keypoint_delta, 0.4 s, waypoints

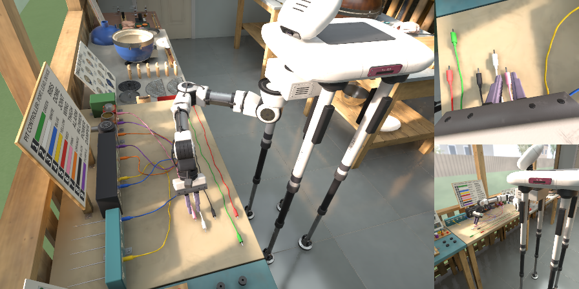R -40 842 581, 16 87 -47, -94 0 -33, 19. Base. Camera 882, 4 67 74, 100 -5 0

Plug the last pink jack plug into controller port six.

R502522500497500498496500500 B500500500
